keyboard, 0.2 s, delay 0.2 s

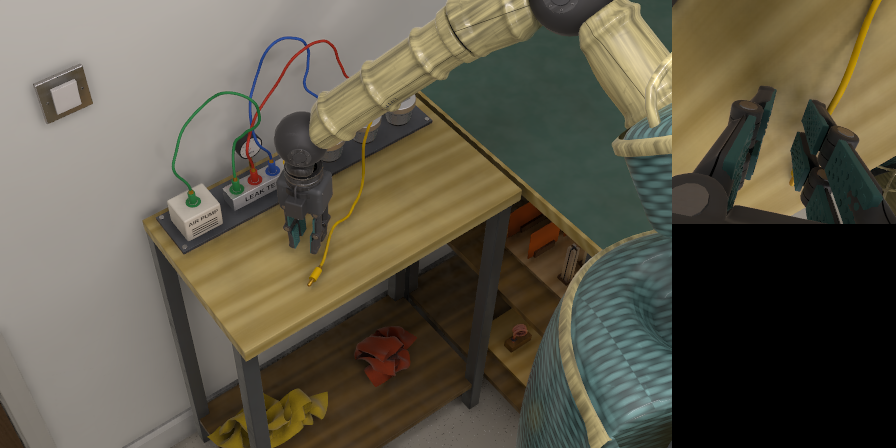R -79 1348 1126, 0 100 -1, 93 0 -36, 26. Camera 1389, -2 76 65, 100 2 0

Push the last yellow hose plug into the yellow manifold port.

> d9 f2 s16 e2 x1
